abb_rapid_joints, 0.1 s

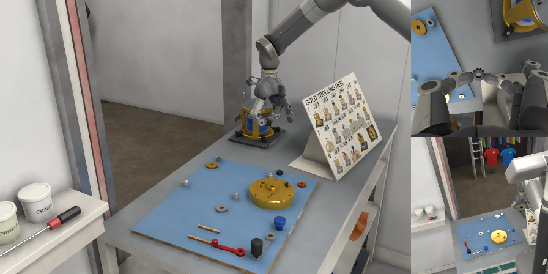R joints -1 47 -17 83 0 61 68, 687 -106 951, 0 2 -100, -26 -97 -2, 20, tips 0 -24 158, 30 95 176, 0 19 160, -30 94 177. Torso joints 819. Base. Camera 105 1147 1522, 52 -75 -41, -83 -55 -4
MoveAbsJ [-1.0,47.4,-16.7,82.9,0.2,61.4,67.6], vmax, fine, tool0;
g_MoveTo 20.2;
Set_thumb [0.0,-24.5,158.4];
Set_index [30.3,94.6,176.2];
Set_middle [0.0,19.0,160.1];
Set_ring [-30.3,94.3,176.5];
Set_torso [819.3];
Set_base [0.0,0.0,0.0];

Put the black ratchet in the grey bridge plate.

MoveAbsJ [1.6,50.0,-19.7,73.3,-1.4,70.3,69.9], vmax, fine, tool0;
g_MoveTo 5.6;
Set_thumb [0.0,-19.6,156.2];
Set_index [30.3,94.4,176.2];
Set_middle [0.0,11.8,156.9];
Set_ring [-30.3,94.8,176.1];
